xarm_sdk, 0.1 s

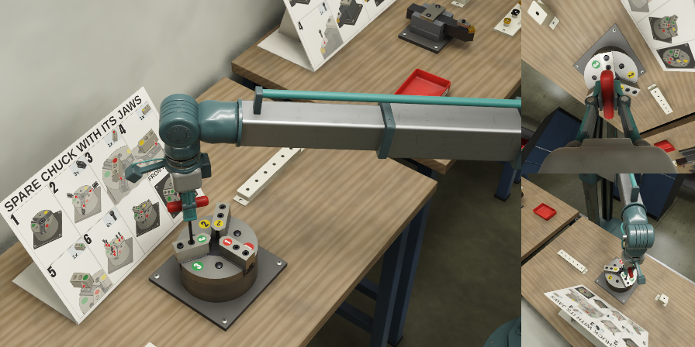R 647 -689 227, 0 0 -100, -61 -79 0, 14. Base. Camera 1376 56 1390, -55 -43 -72, -61 79 -1
arm.set_servo_cartesian([646.7, -689.1, 227.0, -180.0, -0.1, -37.5])
arm.set_gripper_position(121)
base.move(0.0, 0.0, 0.0)

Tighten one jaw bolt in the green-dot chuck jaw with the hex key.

arm.set_servo_cartesian([646.8, -689.1, 226.1, -180.0, 0.0, -38.7])
arm.set_gripper_position(0)
